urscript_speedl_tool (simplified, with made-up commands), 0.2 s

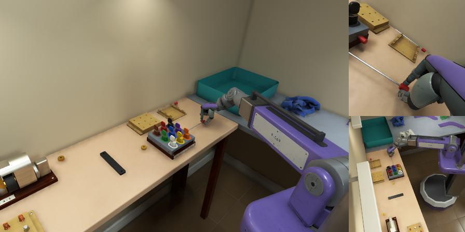R 209 652 994, -12 99 -2, -70 -7 71, 0, tips 16 37 122, 16 60 122, 7 33 70, -8 28 64, -17 31 57. Base. Camera 684, 4 54 84, 100 -8 0

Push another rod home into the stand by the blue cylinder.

speedl(in_tool([0.019, -0.001, 0.006, 0.00, 0.00, 0.00]), a=5)
rq_move(255)
set_thumb([0.000, 0.000, 0.000])
set_index([0.000, 0.000, 0.000])
set_middle([0.000, 0.000, 0.000])
set_ring([0.000, 0.000, 0.000])
set_little([0.000, 0.000, 0.000])
set_base([0.000, 0.000, 0.00])
